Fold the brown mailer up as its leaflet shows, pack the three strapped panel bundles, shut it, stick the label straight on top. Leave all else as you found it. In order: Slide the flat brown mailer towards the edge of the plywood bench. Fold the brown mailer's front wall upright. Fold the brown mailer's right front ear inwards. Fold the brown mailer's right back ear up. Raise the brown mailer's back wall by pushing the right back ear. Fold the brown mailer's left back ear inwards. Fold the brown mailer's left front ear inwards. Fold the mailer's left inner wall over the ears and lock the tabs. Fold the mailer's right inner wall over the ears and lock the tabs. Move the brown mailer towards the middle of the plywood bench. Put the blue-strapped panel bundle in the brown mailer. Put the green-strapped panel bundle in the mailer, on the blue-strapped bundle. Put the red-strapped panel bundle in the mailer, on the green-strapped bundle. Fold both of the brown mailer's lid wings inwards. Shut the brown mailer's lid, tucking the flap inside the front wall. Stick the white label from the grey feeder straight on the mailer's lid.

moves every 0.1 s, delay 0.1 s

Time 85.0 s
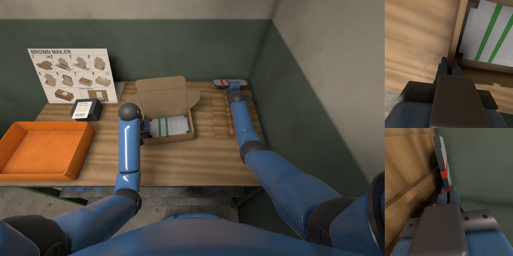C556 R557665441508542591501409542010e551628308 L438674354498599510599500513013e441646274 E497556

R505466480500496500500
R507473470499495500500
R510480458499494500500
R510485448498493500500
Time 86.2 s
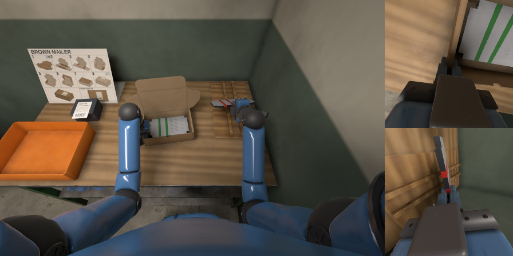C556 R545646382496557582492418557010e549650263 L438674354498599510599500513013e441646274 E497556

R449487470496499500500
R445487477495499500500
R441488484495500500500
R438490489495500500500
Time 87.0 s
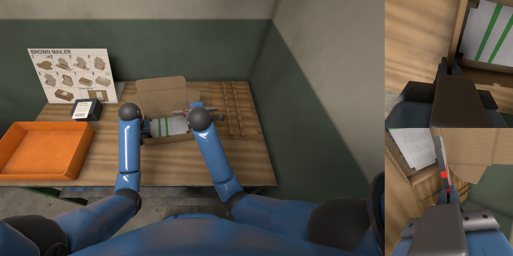C556 R495640370497572570491430571010e532645275 L438674354498599510599500513013e441646274 E497556

R445491498497499500500
R452496499498500500500
R461504501499500500500
R468512503
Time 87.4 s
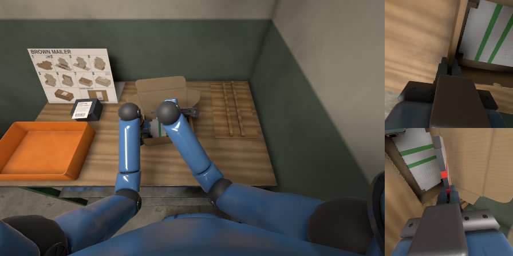C556 R473640370498575566491434575010e520639282 L438674354498599510599500513013e441646274 E497556

R478518503500499500500
R487521504
R495525504
R500527503
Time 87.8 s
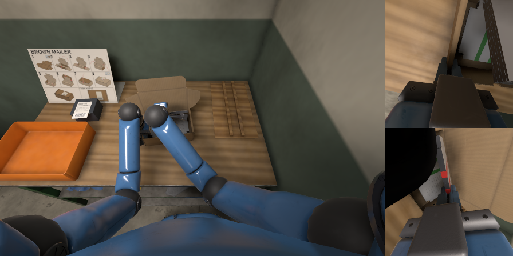C556 R466650372498576565490435575010e518639281 L438674354498599510599500513013e441646274 E497556

R502524502
R501518500
R501510499
hold
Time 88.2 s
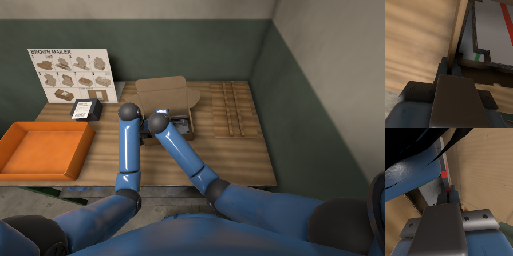C556 R466658373498575566490434575010e520640280 L438674354498599510599500513013e441646274 E497556

hold
hold
R500498499500500500500
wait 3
R500500500500500500540
R500500500500500500540
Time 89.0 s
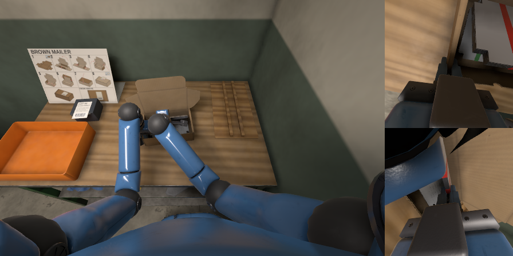C556 R466658373498575566489434575010e520640280 L438674354498599510599500513013e441646274 E497556

R500500500500500500540
R500500500500500500540
R500499500501500500540
R500499500501500500529
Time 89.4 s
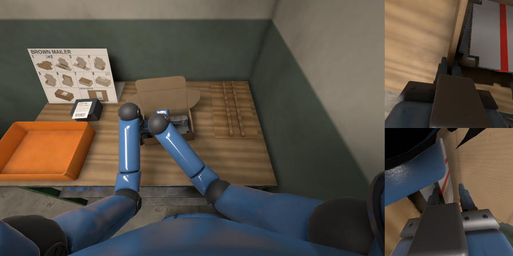C556 R466659373498575566489434574050e520640279 L438674354498599510599500513013e441646274 E497556

R500499499500500500500
hold
R500499500
R500506502493499502500
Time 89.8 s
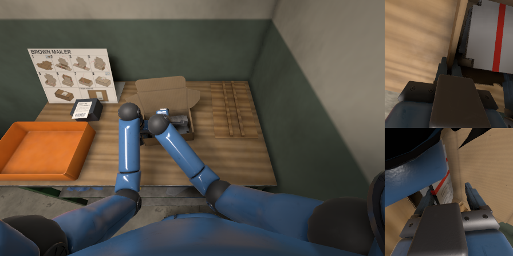C556 R466659373498575566489434574077e520640279 L438674354498599510599500513013e441646274 E497556

R499516504486497504500
R500520502483497502500
R501522498483499500500
R501521496485500499500
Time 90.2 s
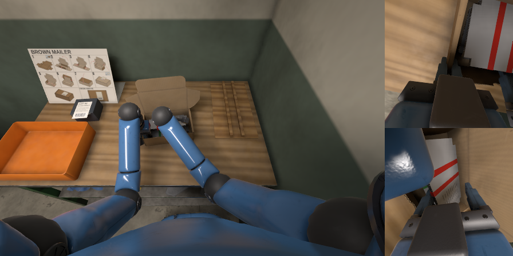C556 R466667373494588547489453587077e519637286 L438674354498599510599500513013e441646275 E497556

R501520496486500498500
R501516494486500498500
R502510491487500498500 L500500500500501500513
R503489490494500499500
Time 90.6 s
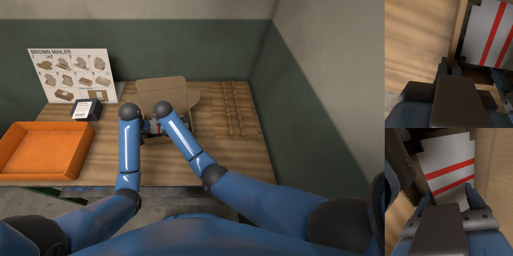C556 R467674370496596527487472595077e517633292 L438674354498599510599500513013e441646274 E497556

R506465491503500500500
R514452494512500502500
R522450499519500503500
R519466501515500502500
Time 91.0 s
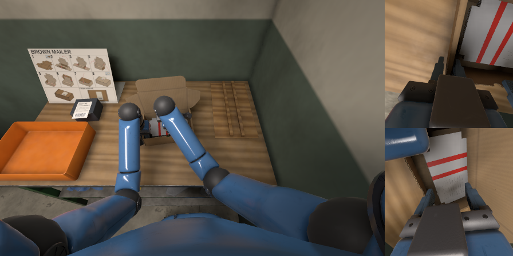C556 R472656368494590542488457590076e521637286 L438674354499599510599500513026e441646275 E497556

R509487500
hold
hold
hold
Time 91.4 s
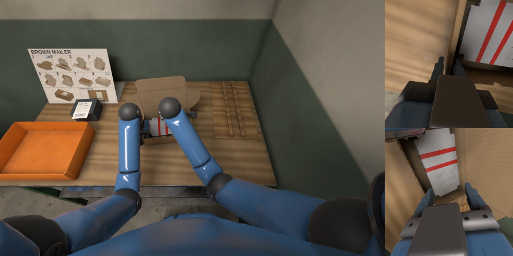C556 R474652368493588547488453587076e522638285 L438674354499599510599500513026e441646274 E497556

L500499499
hold
R501499499
hold
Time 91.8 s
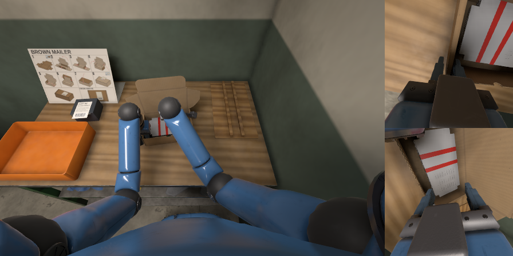C556 R474652368493588547488453587076e521638285 L438674354498599510599500513026e441646275 E497556

hold
hold
R500496500e500496500 L500496500e500496500
R500488500e500488500 L500488500e500488500
R500480500e499481500 L500480500e500481500
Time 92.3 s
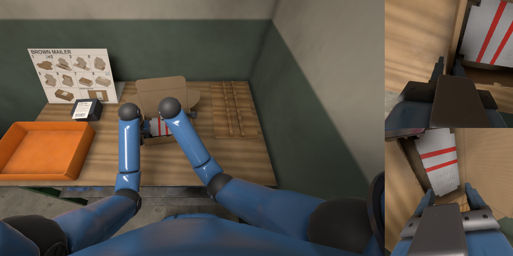C556 R474652368493588547488453587076e522637285 L438674354499599510599500513026e441645274 E497556

R500475499e499478501 L500475500e500479501
R500474499e499478501 L500474499e500479501
R500477500e499479500 L500477499e500479500
R500483500e501480499 L500484500e500480498
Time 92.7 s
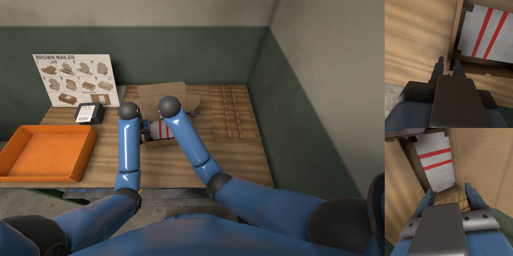C556 R474651368493588547488453587076e521637286 L438672354498599510599500513026e441644275 E497556

R500492500e501487498 L500492500e500486498
hold
hold
hold
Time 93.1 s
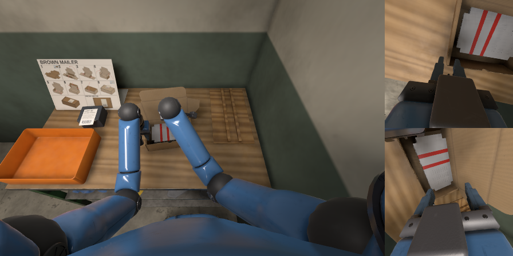C556 R474653368493588547488453587076e522639285 L438674354498599510599500513026e441646274 E497556

hold
R523498505492505508464 L487489504505515494514
R547498510483510516500 L473477508510530489500
R557498511480511518500 L467471510514534489500
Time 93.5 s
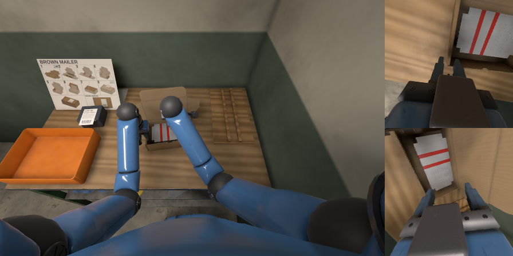C556 R481652370488591540497460591076e527638289 L434671356506599515600494497026e438645275 E497556

R557498510480510517500 L468469512517533490500
R554498511480510517500 L470468516519532491500
R550498513481510518500 L473468519519532492500
R540497515483510517500 L479472523518532494500
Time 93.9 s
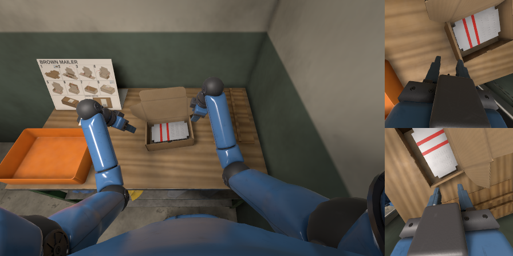C556 R505651374467593515519491598040e541636299 L420657362532590530584487447040e426642281 E497556

R528496517485509515500 L485477528516531496500
R515495521488503511500 L493484535512533502500
R506495525493495507500 L500489540509535509500
R496493531502483503500 L503492537506530509500
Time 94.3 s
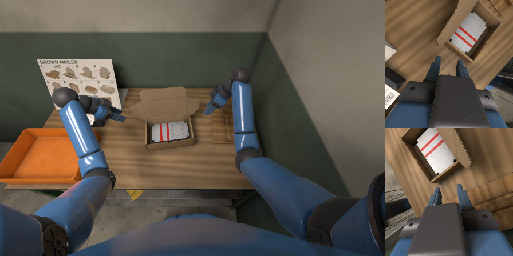C556 R516650383449586499525516595040e548627311 L415648376549583527546501411040e418630297 E497556

R489492535509474500500 L503495527504522507500
R487492531511475499500 L502497514502512504500
R489493522509482499500
R494496511506490499500
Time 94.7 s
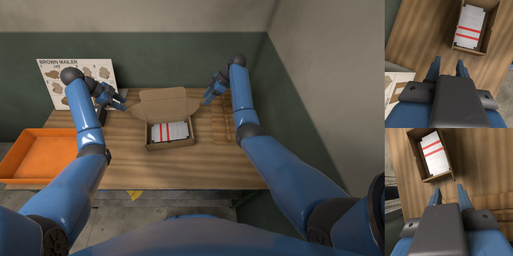C556 R512647396450586491492506600040e546611323 L416646385549586517519508402040e416622305 E497556

hold
hold
hold
hold
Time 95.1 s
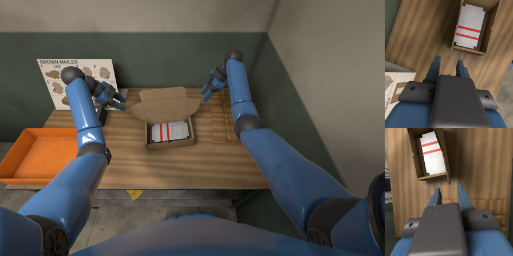C556 R511646398451587491487502599040e545610325 L416646385548586517520508402040e417622305 E497556

hold
R499499500
hold
R500499500
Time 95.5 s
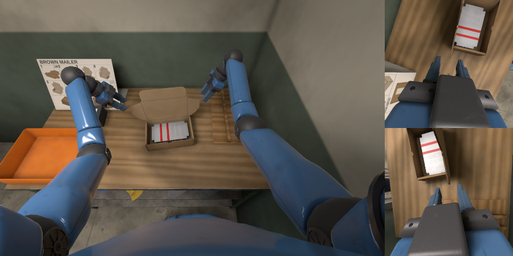C556 R511646398451587491487502599040e545610325 L416646385548586517520508402040e417622305 E497556

hold
hold
R490518498 L510518501494503500500
R481533496499500500460 L518534502489506499460
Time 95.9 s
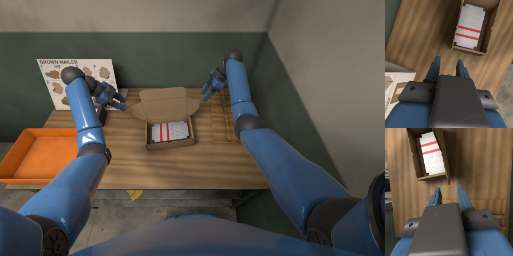C556 R509649398451587492487502599040e544610324 L418649386549586513518505402040e417621307 E497556

R482531496 L517531502492504499500
R489520498 L511519501
R495509498 L505509499
hold
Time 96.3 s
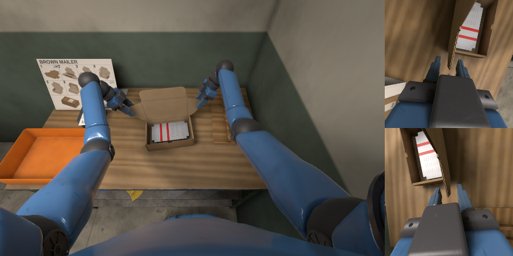C556 R504659397451587490487503599026e542612322 L423659385550587505515497401028e420620307 E497556

R500499499
R500500499500502500500 L501499499500499500500
R500500496501510500500 L502499497500491500500
R500500492501518500500 L503499493500482500500
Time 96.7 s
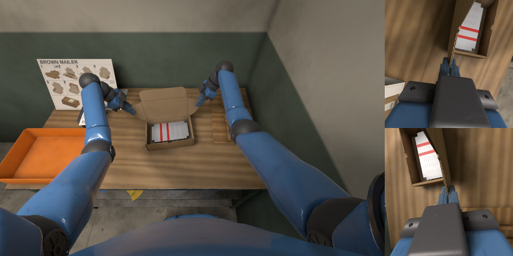C556 R504659396451587494493503600006e542615320 L423659385549587508520497402006e421622306 E497556

R499500489501521500500 L504499490501478501500
R499500488501522500500 L505499489501478501500
R498500488501522500500 L506500489501478500500
R497500489502522500500 L506500490502478500500
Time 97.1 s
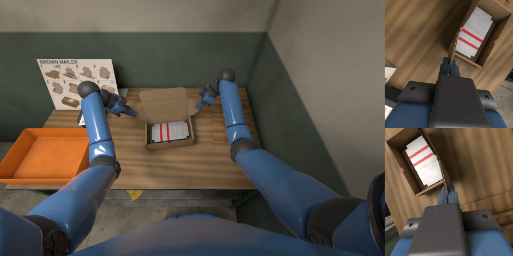C556 R504659392452587512526501597006e542628308 L425659381543587525551499414006e424633295 E497556

R496500489502522501500 L507500490502478500500
R495501489502522501500 L508500491503479500500
R494501489503521501500 L509500491503479501500
R494501490503520501500 L509501492503479500500
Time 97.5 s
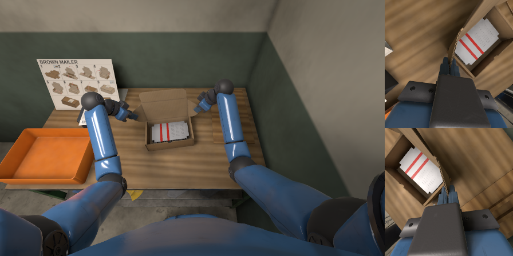C556 R502659387458585530556498583006e541637296 L427659377532585541576502435006e430641283 E497556

R493501491502521501500 L510501494502479500500
R492501492501522501500 L510500495502479499500
R492501493501522501500 L510500496502478499500
R492501494501522501500 L510501496501478499500
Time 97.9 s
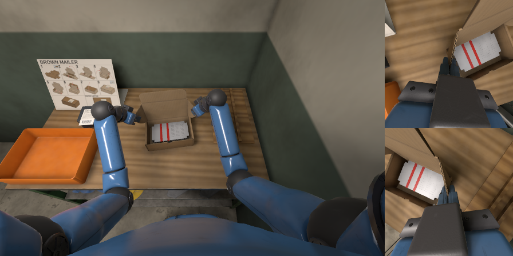C556 R499660384469584545580498560006e539642287 L431660374517584551593503463006e436646274 E497556

R491501494502522502500 L511501497502478498500
R490502494502522502500 L511501497503478498500
R490502495503522503500 L511502498504478498500
R490503495504522503500 L511502498505479498500
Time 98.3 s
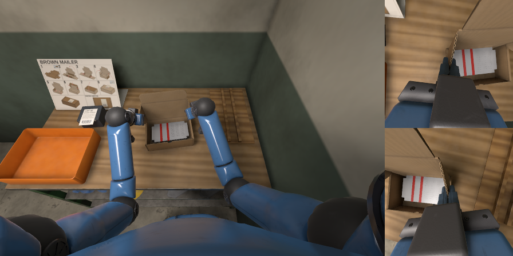C556 R496660381483581556595499531006e535644281 L435660373501581558600501497006e440648268 E497556

R491504494507519503500 L511504496507482499500
R493506492510515504500 L509506494510485499500
R496510490514510504500 L506510491515490500500
R499513489517506504500 L504513489518494501500
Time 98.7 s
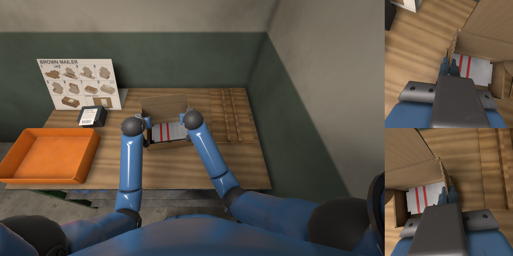C556 R493662378493571571600502507006e536647271 L439662370487571570598499520006e443650255 E497556

R501516489519502504500 L503516488519497502500
R502517490520500503500 L501517489520500503500
R502518492521499502500 L500518491520502504500
R502518494520498501500 L500519493519502504500
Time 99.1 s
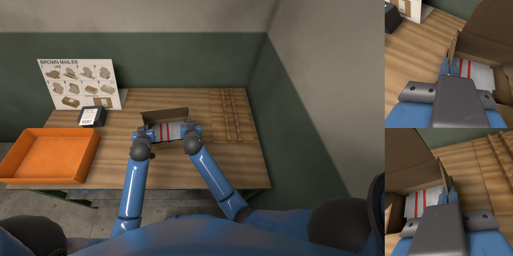C556 R494669373492544589600505507006e545651256 L439669366484545588598496520006e441651235 E497556

R502516496516497500500 L500516494515502504500
R501513497511497499500 L500513496510503503500
R500508499505499499500 L500508499505502502500
R499504501501500500500
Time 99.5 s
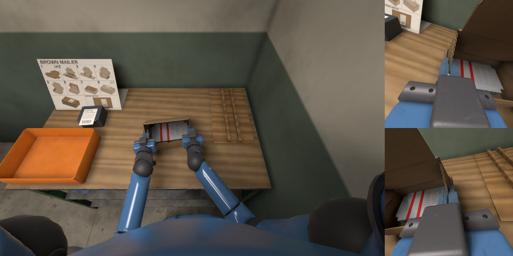C556 R494673371489527596599503511006e548651251 L439673364485527595599497516006e441650229 E497556

hold
hold
R500501501500500500500
hold
hold
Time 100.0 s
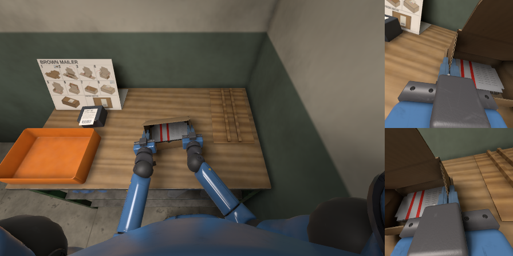C556 R494673371488526596599503511006e548651251 L439673364485527595599498516006e441650229 E497556

hold
R500500501
hold
hold
hold
R500500501500500500518
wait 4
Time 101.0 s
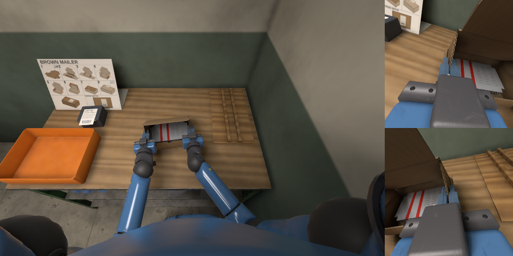C556 R494673371488527596599503511022e548651251 L439673364485527595599498516006e441650229 E497556

hold
R500501500
R501498487499500500500
R504492467
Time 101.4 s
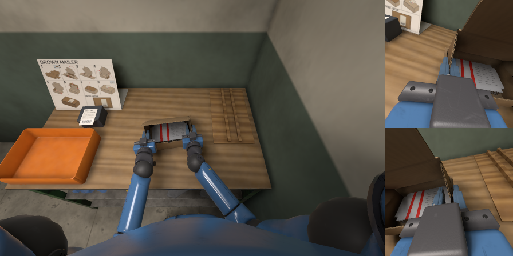C556 R495673369488527596599503511024e550651249 L439673364485527595599498516006e441650228 E497556

R507485457500498495500
R509478460500495487500
R509473467500493481500
R507470473500492478500
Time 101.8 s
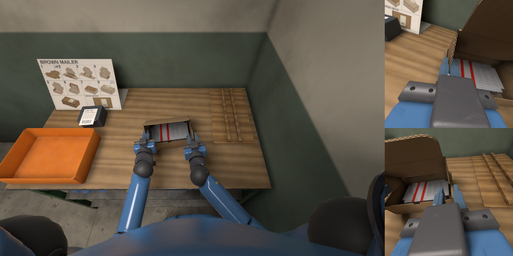C556 R498664352487530595597486518024e560650238 L439673364485527595599498516006e441650229 E497556

R502465479499491475500
R495460484496489471522
R488458490495487468500
R482458496495486467500
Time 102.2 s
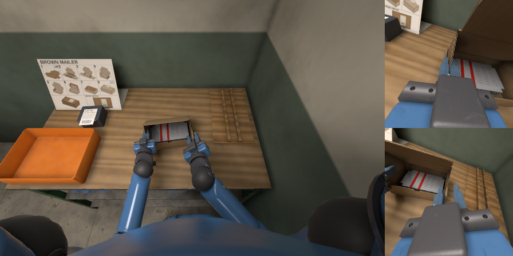C556 R496647344486540591579450534024e560650240 L439673364485527595599498516006e441650229 E497556

R477460501495485467500
R474464506495483467500
R473469510495482469500
R474475513495483471500
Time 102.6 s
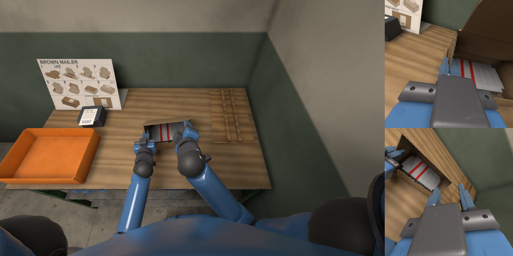C556 R486632345487553584536424554046e541650256 L439673364485527595599498516006e441650229 E497556

R477484516496486476500
R481493518497490483500
R484505525497492488500
R485517533497493491500
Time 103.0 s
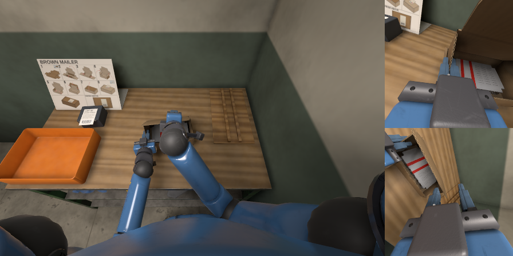C556 R477628354489561578504421562046e528646269 L439673364485527595599498516006e441650229 E497556

R487520534498494493500
R489517527498495494500
R493510517499497496500
R498504507 L500502501
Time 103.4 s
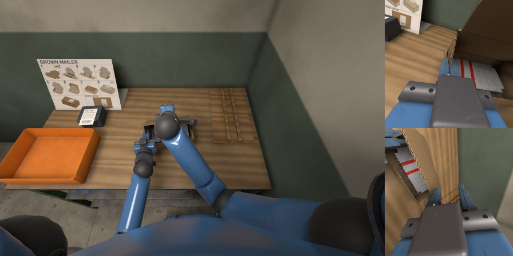C556 R472635365490565576492424564046e524643274 L439673364485527595599498516006e441650228 E497556

hold
hold
R500500500
hold
R500502499
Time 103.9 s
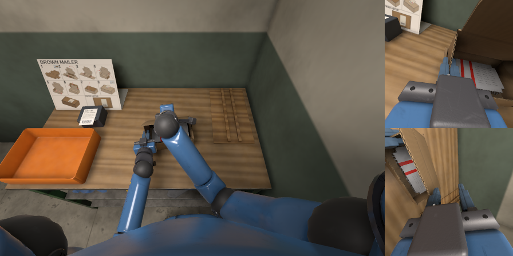C556 R472636365490564576492423564046e524644275 L439673364485527595599498516006e441650229 E497556

R501509493498500500500
R502517488497500500500
R502520488496500500500
R502522490496500499500
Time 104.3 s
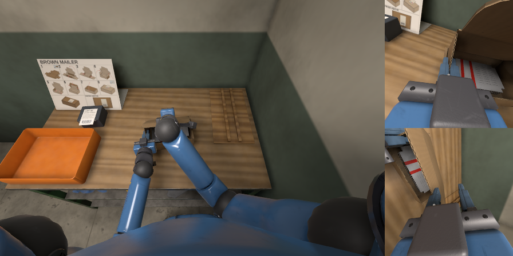C556 R473641361490567574492426566045e527645272 L439674364485527595599498516006e441650229 E497556

R501525495496499499500
R501527499495499499500
R500526505495500499500
R499525508493501499500
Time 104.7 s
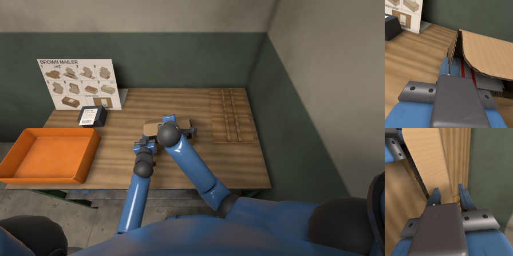C556 R473650360490571569490430571046e529646270 L439674364485528595599498516006e441650229 E497556

R499521510485500498500
R499517509478500497500
R500512507479500497500
R500508504484500497500 L500500502500500500510
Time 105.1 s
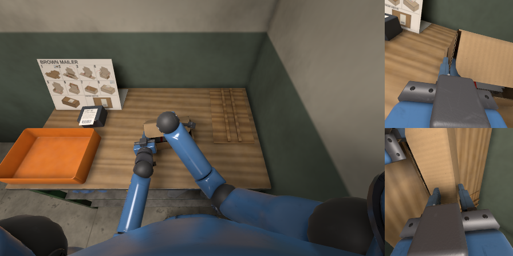C556 R472657363493587548489451586046e523641280 L439674364485528595599498516006e441650229 E497556

R500505503491500498500 L500500502500500500509
hold
L500500501
L501499496
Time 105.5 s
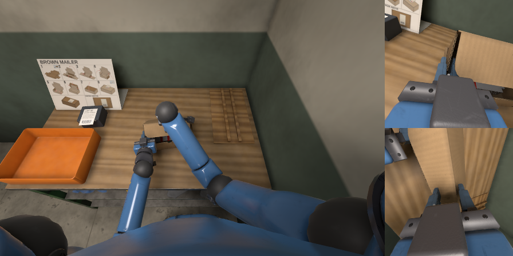C556 R472658363494591541488459590046e521639284 L439674364485528595599497516015e441650229 E497556

L505497482
L507495469
L504494467
R501502501 L499493472499501501500
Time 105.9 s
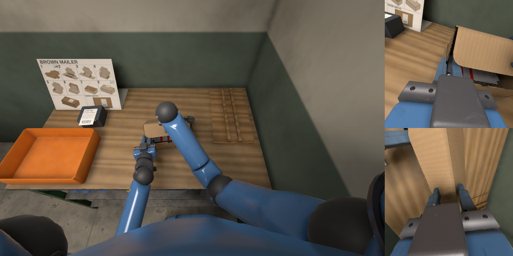C556 R472658363494591541488459590046e521639284 L441672353485528595599498516015e439648219 E497556

R501509501499500500500 L490493476497502504500
R501516500497500500500 L481493479496502505500
R501517501499500500500 L476492481496502505500
R501515502503500500500 L475491482496503505500
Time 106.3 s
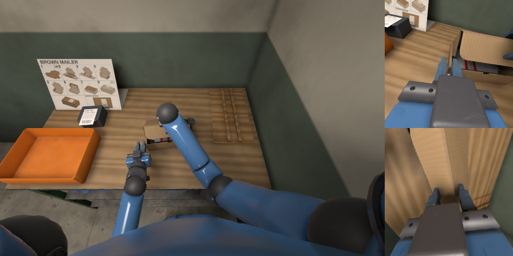C556 R472662363494592539488461591047e522640283 L434668343486532594599504513015e443644208 E497556

R501515502504500500500 L481493487497502504500
R500515502505500500500 L492497495
R500514503505501501500
R500513502505500501500
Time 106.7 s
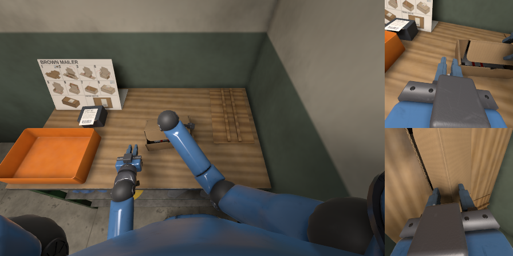C556 R472667363494589545488455588047e524642279 L429666340487534593599508511015e447643206 E497556

R501512501507500501500
R501511499509500501500
R501511498509500501500
R501510497507500501500
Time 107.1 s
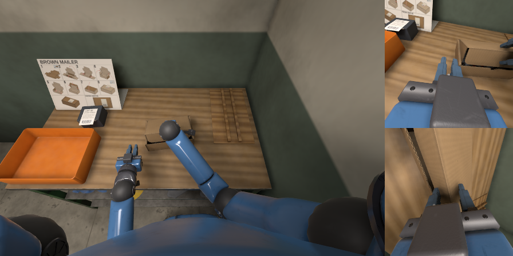C556 R473672362492583555489445583047e529645273 L429666339487534593599508511015e447643206 E497556

R501507498504500501500
R501504500502500500500
hold
hold
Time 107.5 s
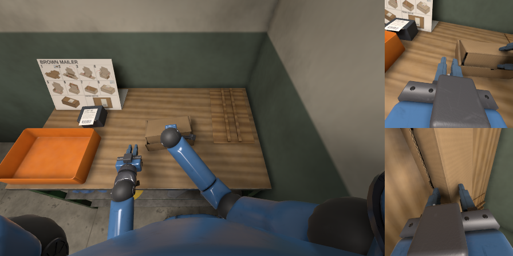C556 R473673361492581558489442580047e530646270 L429666339487534593599508511015e447643206 E497556

R501501496495500499511
R502502491490500498500
R502501490488501498500
R502502488487501498500
